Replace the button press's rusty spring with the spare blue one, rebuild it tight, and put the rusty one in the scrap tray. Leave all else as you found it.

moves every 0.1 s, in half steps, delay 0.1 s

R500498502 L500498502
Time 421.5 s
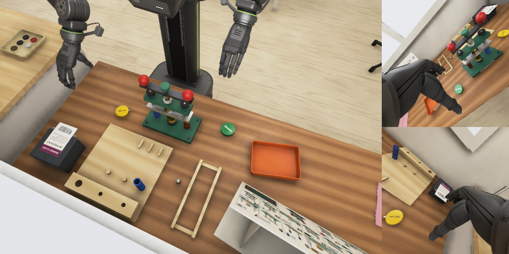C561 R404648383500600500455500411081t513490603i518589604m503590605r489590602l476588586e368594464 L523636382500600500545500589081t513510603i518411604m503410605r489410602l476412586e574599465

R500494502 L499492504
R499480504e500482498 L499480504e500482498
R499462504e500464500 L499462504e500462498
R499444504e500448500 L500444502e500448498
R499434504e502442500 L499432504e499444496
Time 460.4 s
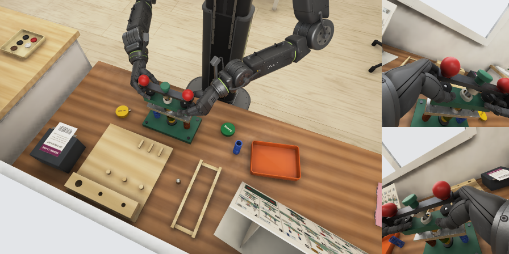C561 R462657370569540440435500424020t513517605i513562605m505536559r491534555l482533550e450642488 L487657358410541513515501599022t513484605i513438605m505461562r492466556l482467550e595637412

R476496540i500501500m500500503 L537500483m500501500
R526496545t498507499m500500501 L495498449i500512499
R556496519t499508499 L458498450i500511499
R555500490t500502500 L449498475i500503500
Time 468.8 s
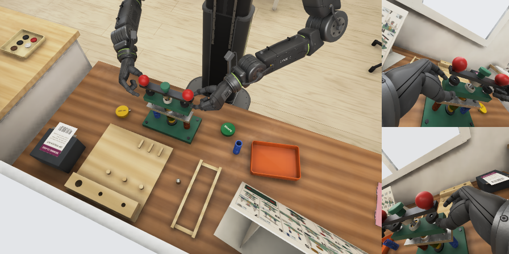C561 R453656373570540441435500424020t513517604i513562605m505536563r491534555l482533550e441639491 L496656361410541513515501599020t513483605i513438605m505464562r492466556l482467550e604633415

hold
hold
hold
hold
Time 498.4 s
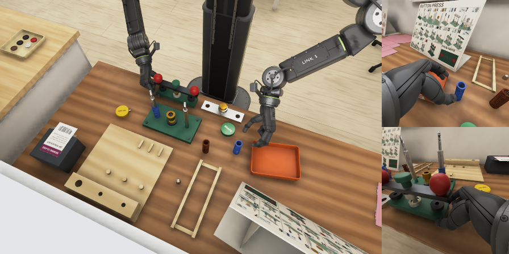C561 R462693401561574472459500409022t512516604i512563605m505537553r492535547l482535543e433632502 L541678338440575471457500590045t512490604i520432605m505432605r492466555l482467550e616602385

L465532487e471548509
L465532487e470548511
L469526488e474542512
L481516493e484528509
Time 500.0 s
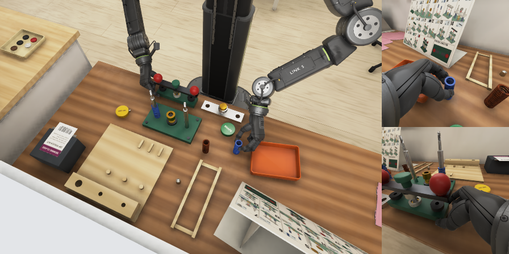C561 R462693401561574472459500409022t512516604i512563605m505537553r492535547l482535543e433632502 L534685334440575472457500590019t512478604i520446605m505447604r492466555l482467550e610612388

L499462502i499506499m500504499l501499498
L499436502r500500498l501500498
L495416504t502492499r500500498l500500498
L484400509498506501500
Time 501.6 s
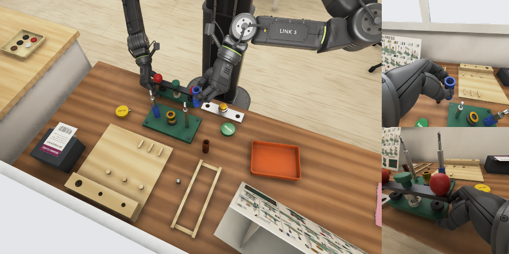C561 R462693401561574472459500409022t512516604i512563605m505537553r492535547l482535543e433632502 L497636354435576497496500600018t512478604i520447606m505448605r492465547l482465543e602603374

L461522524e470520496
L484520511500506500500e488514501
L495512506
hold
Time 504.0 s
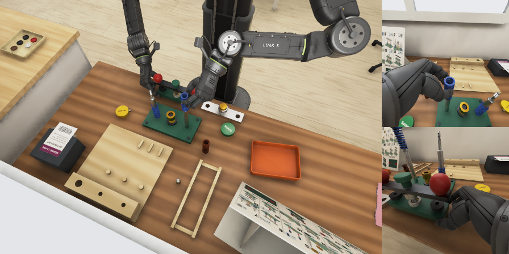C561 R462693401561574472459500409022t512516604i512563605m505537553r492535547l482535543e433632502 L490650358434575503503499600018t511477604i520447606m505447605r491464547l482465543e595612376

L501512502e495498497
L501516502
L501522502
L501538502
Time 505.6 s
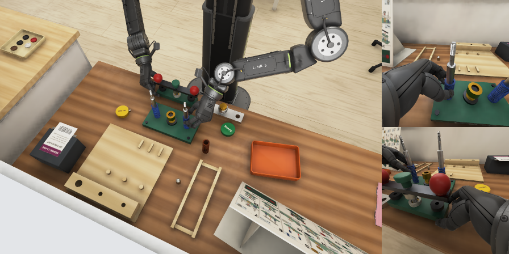C561 R462693401561574472459500409022t512516604i512563605m505537553r492535547l482535543e433632502 L490680358434575503503499600021t512479604i520445606m505446605r491464547l482465543e590622383

Lt500505500i500493500m500493500r500501501l500500501
Lt500511500i500488499m500488500l500501503
Li500489499m500489500r500500504
Rt505538484i506463485r500501500 Lt500506500r500501503l501501504
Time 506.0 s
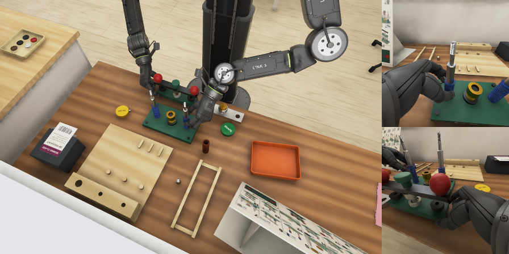C561 R462693401561574472459500409022t512516604i512563605m505537553r492535547l482535543e433632502 L490680358434575503503499600033t512484604i520438606m505439605r491465548l481465544e590623384

Lm500497500r500501506
Ll500500502
L502496501r500500504l500500501
L513488500l500500501
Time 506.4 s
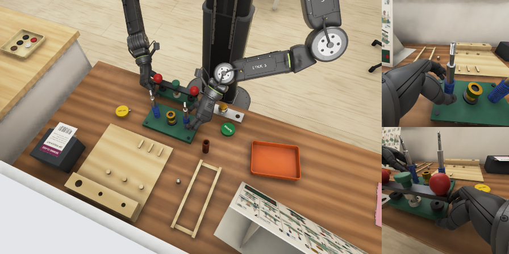C561 R462693401561574472459500409022t512516604i512564605m505537553r492536547l482535543e433632502 L490680358434575503503499600046t512490604i520431605m505432605r491466554l482466548e590623384

L525476501t500502500i500498500m500497500
L545462503499502496500t500506500i500494500m500493500
L561454507497504490500i500495500l501500501
L565460516496510480500
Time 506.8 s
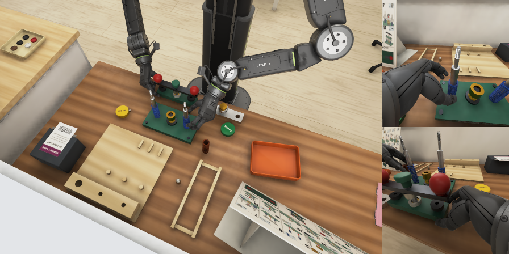C561 R461693401561574472459500409022t512516604i512564605m505537553r492536547l482535543e433632502 L493677358435576503504499600051t512492604i520429605m505429605r491466555l482466549e594620383

L562472526493516471500m500499500e541450484
L553486532492520465500l500501501e528456481
L548494534491522461500
L544500535491522461500
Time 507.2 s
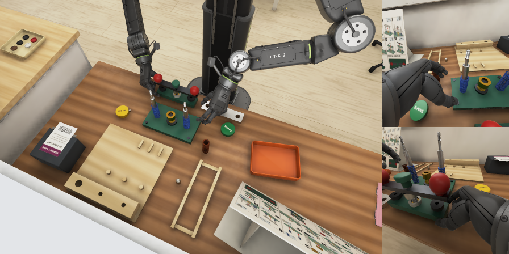C561 R462693401561574472459499409022t512516604i512564605m505537553r492536547l482535543e433632502 L504672361446584505511502599058t512496604i520426605m505425605r491466556l482467550e602612381

L544500535490522459500
L544500535492522461500
L544500535492522461500
L542502536491522461500
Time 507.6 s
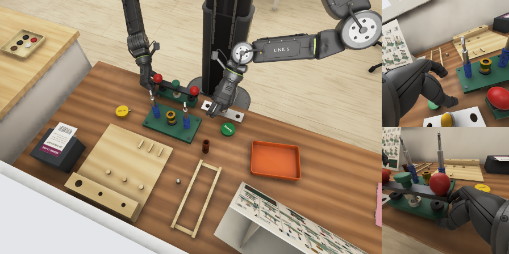C561 R462693401561574472459500409022t512516604i512564605m505537553r492536547l482535543e433632502 L512672367467594505524503597058t512496604i520426605m505425605r491466556l482467550e604609379

L540506538491522461500
L539516534491520463500
L536530531492518467500
L525538522495514476500e487508498
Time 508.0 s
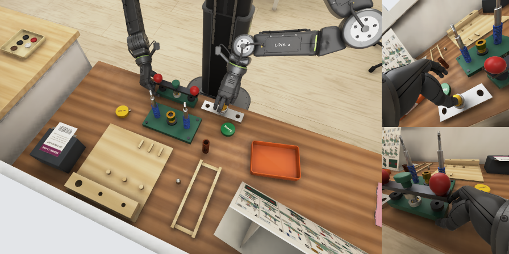C561 R462693401561574472459500409022t512516604i512564605m505537553r492536547l482535543e433632502 L520674372489599502536502593058t512496604i520426605m505425605r491466556l482467550e604607379

L514540513498508486500
L506528507
hold
hold
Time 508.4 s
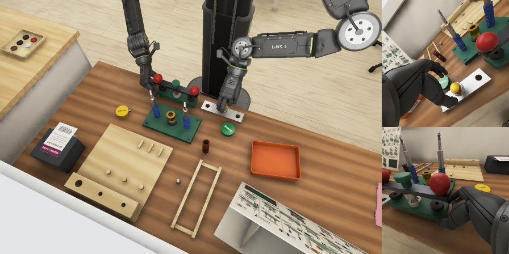C561 R462693401561574472459500409022t512516604i512564605m505537553r492536547l482535543e433632502 L523680375500600500542500591058t512496604i520426605m505425605r491466556l482467550e602609379

hold
hold
L502500506
L503498510498502501500
hold
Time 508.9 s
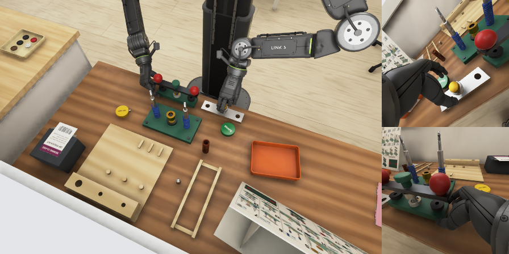C561 R462693401561574472459500409022t512516604i512564605m505537553r492536547l482535543e433632502 L523681375500600500542500591058t512496604i520426605m505425605r491466556l482467550e602609379

hold
hold
L501500502
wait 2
L500514500
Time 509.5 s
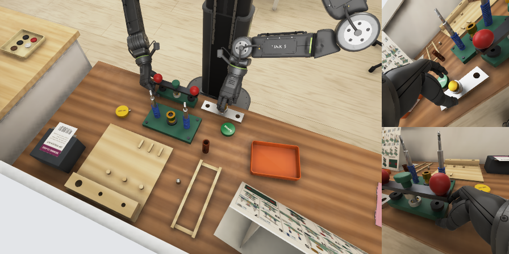C561 R462693401561574472459500409022t512516604i512564605m505537553r492536547l482535543e433632502 L524680376500600500543500590058t512496604i520426605m505425605r491466556l482467550e603609379

L500532500
L499548498
L499554498
L499552498
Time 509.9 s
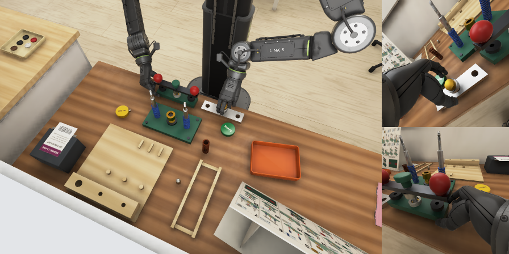C561 R462693401561574472459500409022t512516604i512564605m505537553r492536547l482535543e433632502 L523686375500600500543500591058t512496604i520426605m505425605r491466556l482467550e602611380

L500548500
L500540500500500500500e484514503
L501532502
L501520502
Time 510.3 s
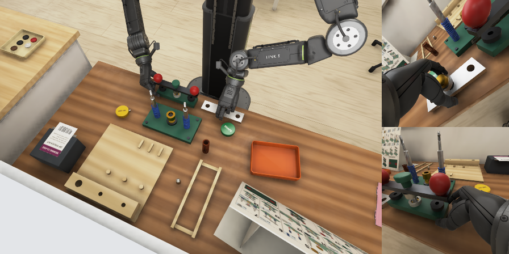C561 R462693401561574472459500409022t512516604i512564605m505537553r492536547l482535543e433632502 L523694375500600500543500590058t512496604i520426605m505425605r491466556l482467550e599615382

hold
hold
Lt500496500i500504500m500503500
Lt500490500i500509500m500508500
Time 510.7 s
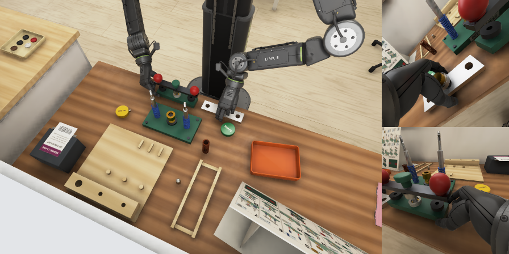C561 R462693401561574472459500409022t512516604i512564605m505537553r492536547l482535543e433632502 L523696375500600500543500590058t512496604i520426605m505425605r491466556l482467550e598616382

Lt500487500i500513500m500512500
Lt500488500i500512500m500512500
Lt501498500i500501500m501500500
Lt502484497i499506499m500504498r500500498l501499498
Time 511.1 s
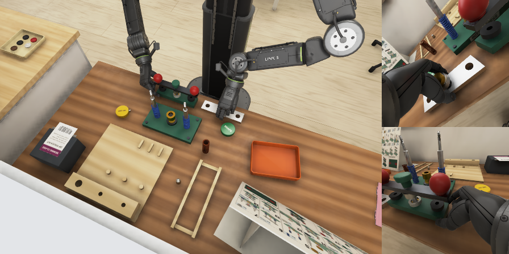C561 R461693401561574472459500409022t512516604i512564605m505537553r492536547l482535543e433632502 L523696375500600500543500590039t512487605i520436606m505435605r491466556l482467550e598616382

L501500502t503470491i498513497m500511496l501500498
Lt503465488i498518496m499516495r500500497l501500498
L500496500l501500498
L500482500t504464486i498522494m499519494r500500498
L500464500r500500498l500500498
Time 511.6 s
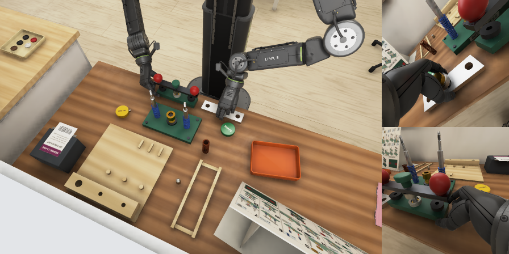C561 R462693401561574472459499409022t512516604i512564605m505537553r492536547l482535543e433632502 L523696375500600500543500590036t512484604i520435605m505435605r491466553l483467548e598616382

L501434502r500500498l500500498
L501408502
L498382501t505462485r500500498l500500498e523454479
L498374501e522450477
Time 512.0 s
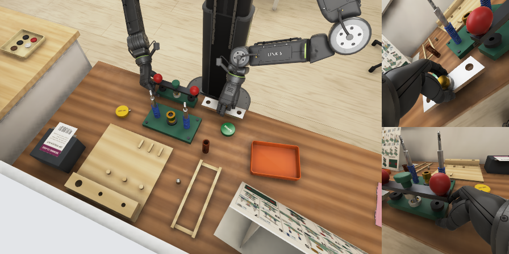C561 R462693401561574472459500409022t512516604i512564605m505537553r492536547l482535543e433631502 L523687375500600500543500591036t512485604i520436605m505436605r492466551l482467546e601612381

L499384502e517454478
L499402502r500499498l500499499
L497418503e503464480
L492426502e476430447
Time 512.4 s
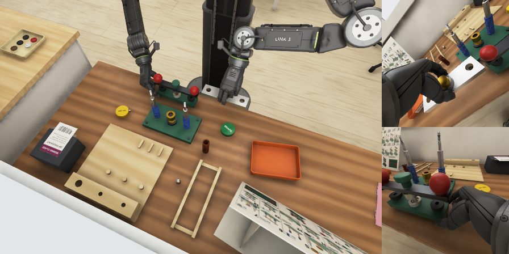C561 R462693401561574472459500409022t512516604i512564605m505537553r492536547l482535543e433632502 L523668375500600500542500591036t512485604i520436605m505436605r492466549l482467544e604605377

L484432501e437388414
L477434494e415368408
L474436491e417372424
L466440489e419392445
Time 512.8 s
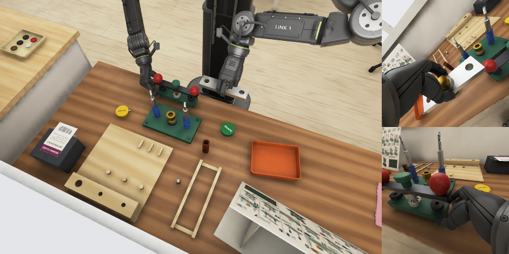C561 R462693401561574472459500409022t512516604i512564605m505537553r492536547l482535543e433631502 L521657375499600500543500590036t512485604i520436605m505436605r492465548l482466543e597591366

L437446485e403414456
Re499500498 L406456480e380434462
L382470474e358436471
L371484473e349438484
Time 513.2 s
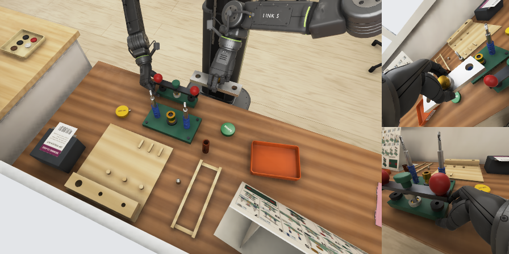C561 R462693401561574472459499409022t512516604i512564605m505537553r492536547l482535543e433632502 L512649373500600500543500590036t512485604i520436605m505436605r492465548l482466543e582575358

L367490473500498500500e357456496
L371492473e378482505
L380494475e401498512
L398498480e418508512
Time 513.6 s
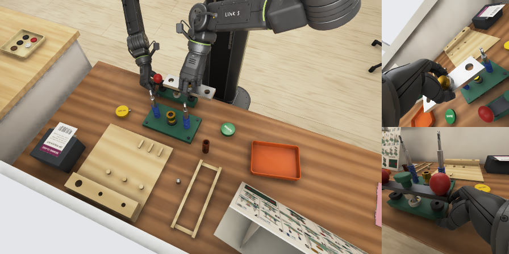C561 R461693401561574472459500409022t512516604i512564605m505537553r492536547l482535543e433631502 L489647368501600500542499591036t512485604i520436605m505436605r492465548l482466543e558568356

L429508486e441512511
L458516492e465516508
L482514497e481518506
Le494510502
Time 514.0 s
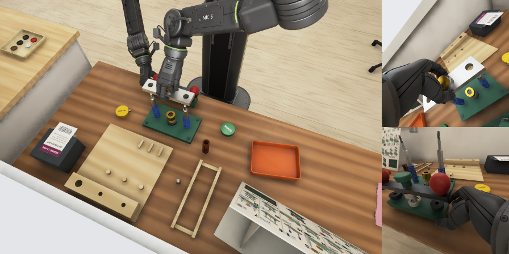C561 R461693401561574472459500409022t512516604i512564605m505537553r492536547l482535543e433632502 L475649365501600500542499591036t512485604i520436605m505436605r492465548l482466543e546569358

hold
hold
hold
hold
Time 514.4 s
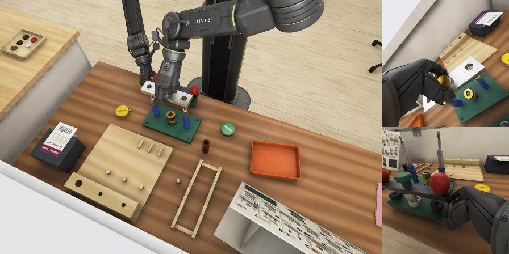C561 R461693401561574472459500409022t513516604i512564605m505537553r492536547l482535543e433632502 L474650365500600500542500591036t512485604i520436605m505436605r492465548l482466543e546571359

L504500499501500504500
L504504499504500507500
L504512499
L504520501
L502534501
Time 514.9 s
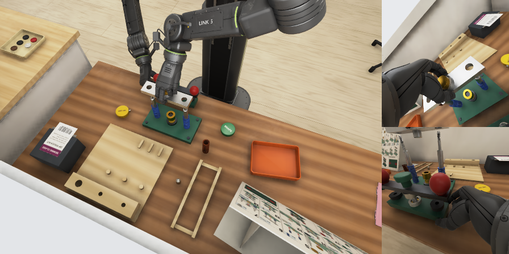C561 R461693401561574472459500409022t512516604i512564605m505537553r492536547l482535543e433632502 L474651364498600502542499591036t512485604i520436605m505436605r492465548l482466543e547572358

L502544501e491530505
L502542501e489526505
L503534503e491522505
L501518504e495516504
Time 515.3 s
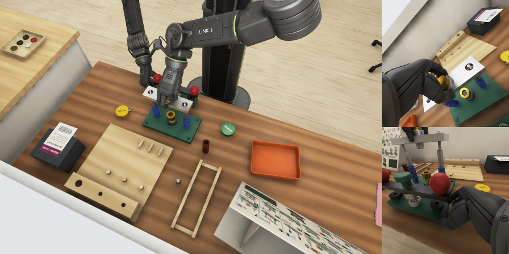C561 R461693401561574472459500409022t512516604i512564605m505537553r492536547l482535543e433632502 L475658364498600502542499591036t512485604i520436605m505436605r492465548l482466543e546576359

Le498506501
L502498501
hold
hold
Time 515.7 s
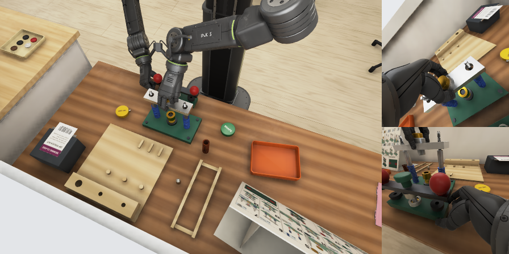C561 R461693401561574472459500409022t512516604i512564605m505537553r492536547l482535543e433632502 L475661364497600502542499591036t512485604i520436605m505436605r492465548l482466543e546578359

hold
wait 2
L501498502498500499500
L501500502
hold
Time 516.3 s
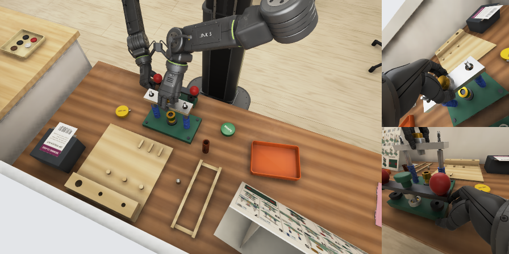C561 R461693401561574472459500409022t512516604i512564605m505537553r492536547l482535543e433632502 L475661364498600502542500591036t512485604i520436605m505436605r492465548l482466543e546578359

L502502501
L502502501
L502504501
L502506501
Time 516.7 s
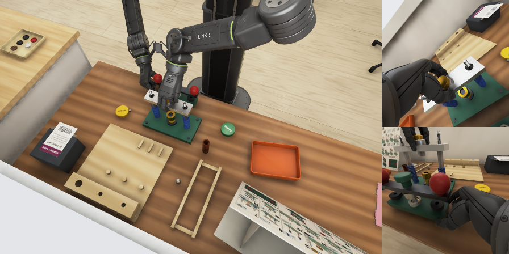C561 R461693401561574472459500409022t512516604i512564605m505537553r492536547l482535543e433632502 L475662364498600501542500591036t512485604i520436605m505436605r492465548l482466543e545579359

L502508501
L502510501
hold
hold
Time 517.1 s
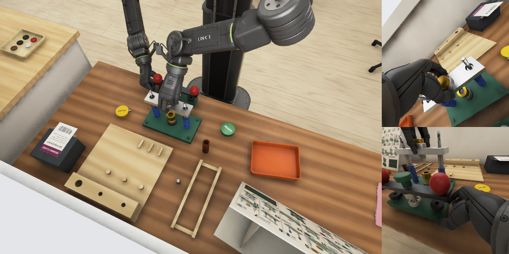C561 R461693401561574472459500409022t512516604i512564605m505537553r492536547l482535543e433632502 L475664364498600501542500591036t512485604i520436605m505436605r492465548l482466543e545580359

hold
hold
Lm500517495r500499499l500499499
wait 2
L501506502
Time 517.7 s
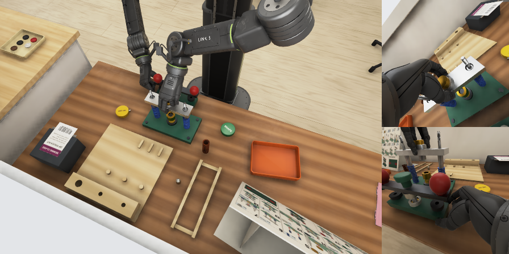C561 R461693401561574472459500409022t512516604i512564605m505537553r492536547l482535543e433632502 L475665364498600501542500591036t512485604i520436605m505436605r492465547l481465543e545581360

L501518502
L501530502
L502536501
L502536501e503540510
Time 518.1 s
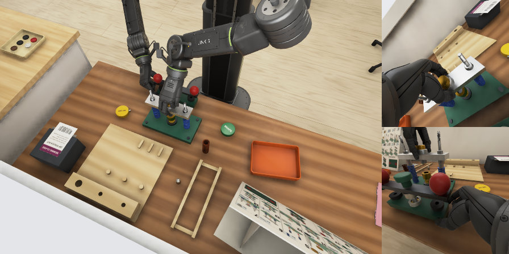C561 R461693401561574472459500409022t512516604i512564605m505537553r492536547l482535543e433632502 L474668364498600501542500591036t512485604i520436605m505436605r492464547l481465543e544583360

L502534501t503470490i498516496m499513496e505538509
L502522501t501489498i499505499m500505499e506530507
Lt500501500i500499500m500499500
Lt500501500
